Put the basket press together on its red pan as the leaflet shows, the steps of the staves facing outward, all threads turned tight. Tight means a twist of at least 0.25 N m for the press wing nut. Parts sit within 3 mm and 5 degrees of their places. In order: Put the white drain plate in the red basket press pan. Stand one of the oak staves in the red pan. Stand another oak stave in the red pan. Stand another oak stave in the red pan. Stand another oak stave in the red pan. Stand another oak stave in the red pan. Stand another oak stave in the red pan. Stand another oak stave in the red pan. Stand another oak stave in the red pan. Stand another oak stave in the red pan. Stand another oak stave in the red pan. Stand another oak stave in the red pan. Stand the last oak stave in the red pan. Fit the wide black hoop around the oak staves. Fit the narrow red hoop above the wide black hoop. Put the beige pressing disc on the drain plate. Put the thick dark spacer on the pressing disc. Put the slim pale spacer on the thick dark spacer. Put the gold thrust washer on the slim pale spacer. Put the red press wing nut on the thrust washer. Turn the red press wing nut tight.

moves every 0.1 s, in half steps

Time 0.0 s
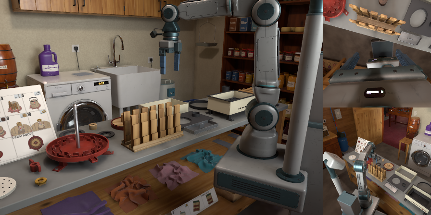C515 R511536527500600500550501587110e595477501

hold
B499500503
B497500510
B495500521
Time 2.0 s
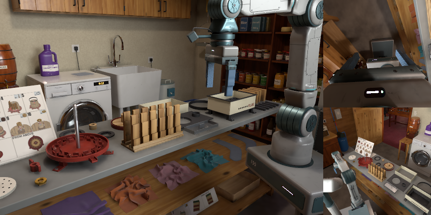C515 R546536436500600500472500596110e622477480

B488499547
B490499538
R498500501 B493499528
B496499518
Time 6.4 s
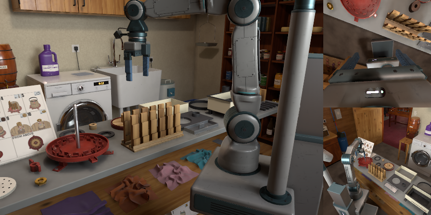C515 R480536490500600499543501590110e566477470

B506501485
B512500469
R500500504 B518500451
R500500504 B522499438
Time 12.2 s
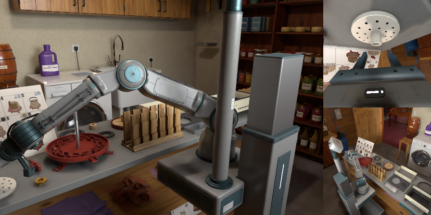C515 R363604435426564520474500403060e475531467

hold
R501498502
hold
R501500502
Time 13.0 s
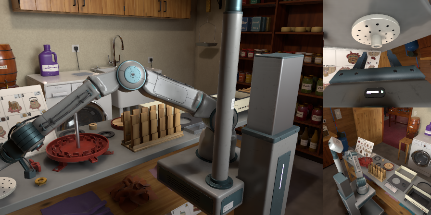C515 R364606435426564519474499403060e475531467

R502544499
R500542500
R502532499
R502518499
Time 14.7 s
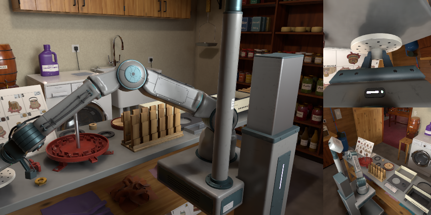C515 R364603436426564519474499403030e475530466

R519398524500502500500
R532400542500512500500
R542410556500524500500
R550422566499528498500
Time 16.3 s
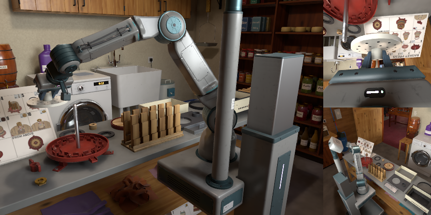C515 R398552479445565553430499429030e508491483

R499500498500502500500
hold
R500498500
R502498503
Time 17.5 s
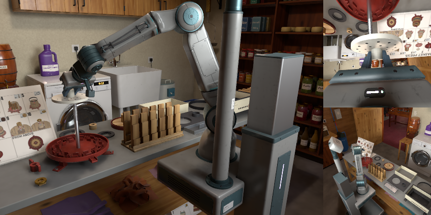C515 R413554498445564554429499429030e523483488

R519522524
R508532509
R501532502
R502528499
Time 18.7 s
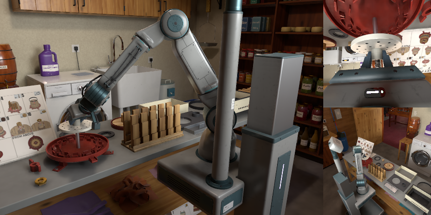C515 R415586500445563555429499430030e511489488

R502574499
R500572500
R500568500
R502562499
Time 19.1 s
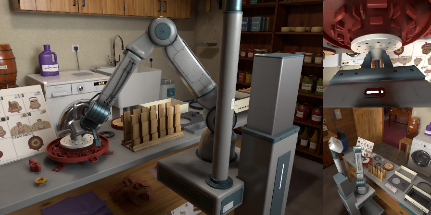C515 R415600500445563555429499430030e501496487

R500544500
R500526500
R500510500
hold
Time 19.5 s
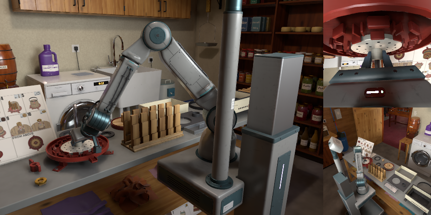C515 R414607500445563555429499430030e497499487

hold
R501500502500500500516
hold
hold
R500500500
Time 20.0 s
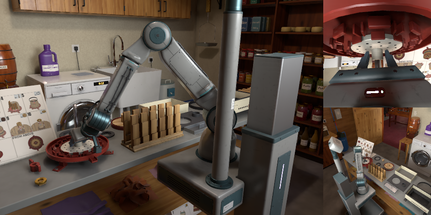C515 R415607500445563555429499430046e497499487

R502496496
R509486492
R518468483
R528448472
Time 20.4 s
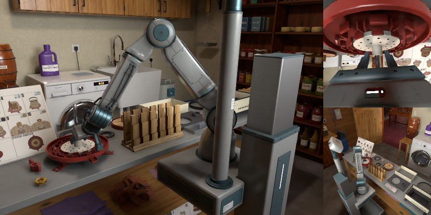C515 R417602498445563555429499430046e500497486

R540436477496508498500
R551432496490524492500
R567440511482544485500
R587452518471560482500
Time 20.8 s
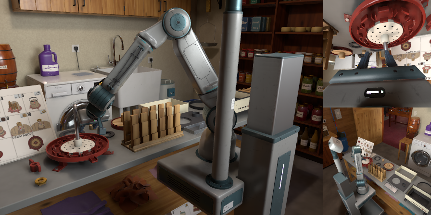C515 R430588497463572558415498448046e512489486

R599460523465570484500
R599460525461572486500
R589460529460572491500
R576460539460574496500
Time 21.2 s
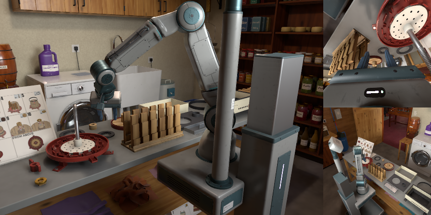C515 R450579503498589545400498499046e525483491

R564460550461574500500
R552460560460574507500
R540460567461574513500
R529462569464572517500
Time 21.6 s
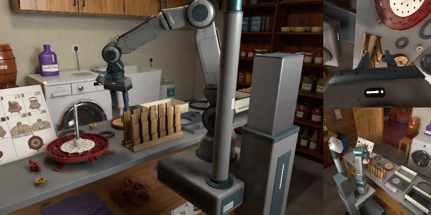C515 R460571516508599514415499552046e536480495

R521480562472564519500
R515508554481550516500
R511530538487530510500
R505542520
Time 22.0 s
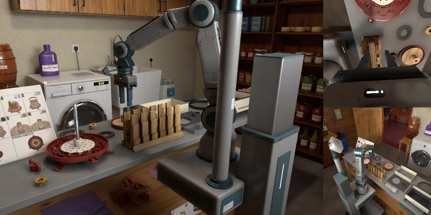C515 R463572526500600500435500576046e539479498

R504536507
R501518502503500501500
R500506500
R500500500500500500500
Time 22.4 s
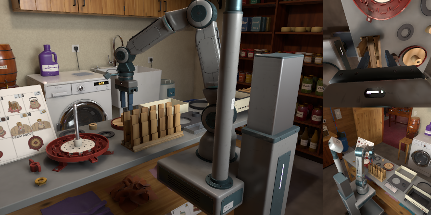C515 R463577526499600500435500576046e538479499

hold
R500500500
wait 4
R501500497
hold
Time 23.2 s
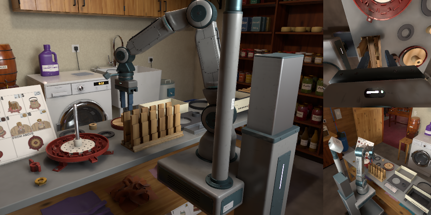C515 R463577526500600499435500576046e538479499

R500500500
hold
R500502500500500500485
R500512500
R500526500
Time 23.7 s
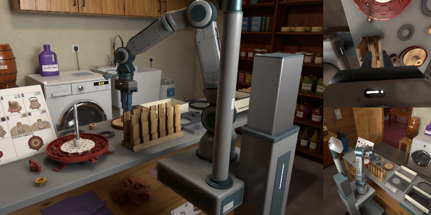C515 R463577526499600500435500576031e537480499

R500542500
R502548499
R500536500
R500518500
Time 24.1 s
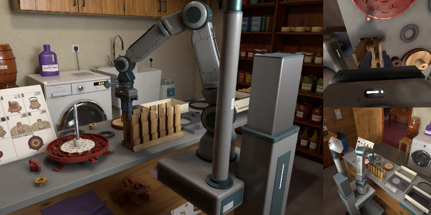C515 R463587526500600499435500576031e533481501

R500506500
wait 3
R500500500500500500470
hold
hold
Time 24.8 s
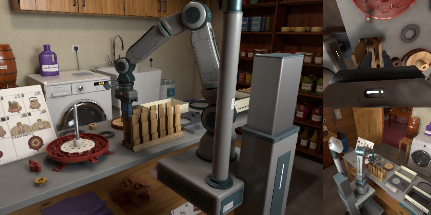C515 R463588526500600500435500576031e533481501

hold
hold
hold
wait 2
R500492500
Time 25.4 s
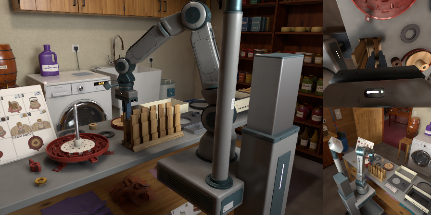C515 R463588526500600500435500576010e533481501

R500482500
R497464499
R495442499
R483434494500510500500
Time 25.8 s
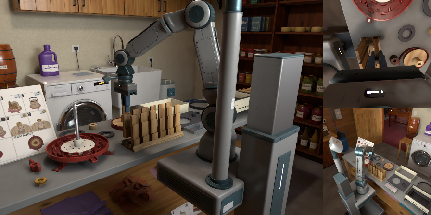C515 R463580526499600500435500576010e536480500

R468444489500528500500
R454462485500548500500
R450478486500566500500
R446488483500576500500
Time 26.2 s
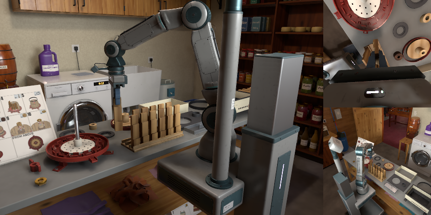C515 R452571523500600500472500596010e533481499

R438492481500578500500
R432492480498578501500
R432492480498580501500
R434492479501580502500
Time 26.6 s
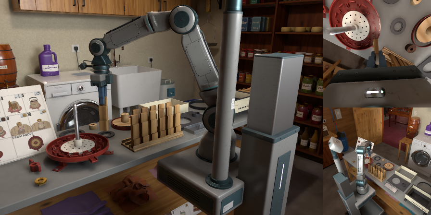C515 R438569518500600499531501595010e522485500

R431492478501578502500
R431492478500578500500
R432492480500578500500
R432492480501578502500
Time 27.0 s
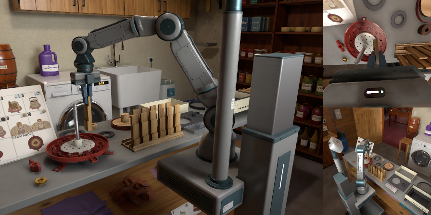C515 R423567513500600500579500561010e510491499

R432492480499578503500
R432492480498578501500
R432492480500580500500
R441496479501580502500
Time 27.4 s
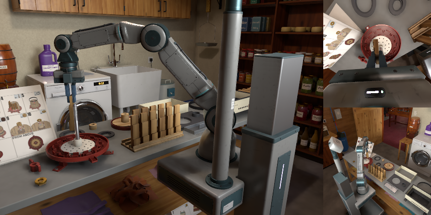C515 R408565508500600499600500506010e496500495

R456500484501578502500
R462512487498564501500
R458532488498538501500
R463544489500518500500
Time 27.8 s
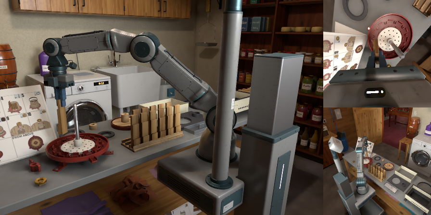C515 R399570505500600499594500467010e487508493

R481544495
R496532500
R500516500
hold
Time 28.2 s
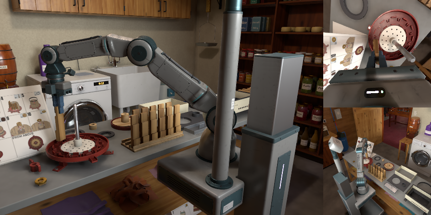C515 R397576505500600499594500465010e484511493

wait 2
R501500502
R500504500
R500506500
R502508499503500501500
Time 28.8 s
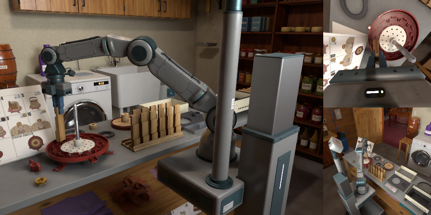C515 R397577505500600499594500465010e484511492

R502508499
R502508499
R500510500
R500510500
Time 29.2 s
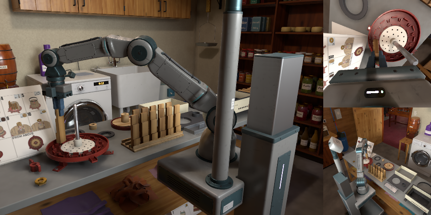C515 R398579505499600500594501465010e485511492

R500508500
R500508500
R502508499
R502508499
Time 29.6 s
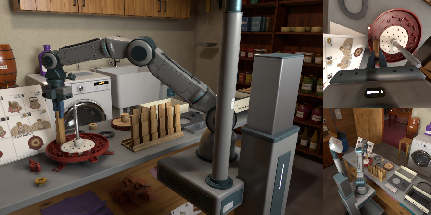C515 R398581505500600500594500465010e484511492

hold
hold
R500500500
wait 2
R501500502500500500510
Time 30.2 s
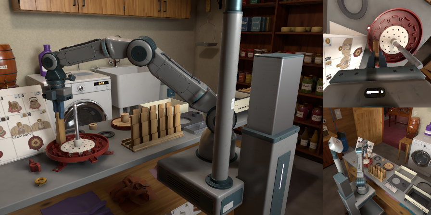C515 R398582505499600500594501465010e484512492

R501500502500500500507
hold
hold
R502494499
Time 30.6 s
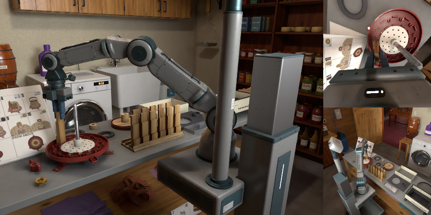C515 R398582505500600500594501465017e484512492

R502484499
R500464500
R501444502
R519434509500504500500
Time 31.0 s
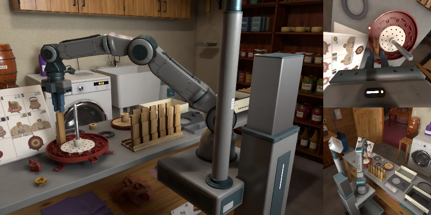C515 R398574505499600500594501466017e485510492

R548434525500510500500
R573452541500514500500e561440501
R590484549499518498500e573436501
R597504547499520498500e576438504
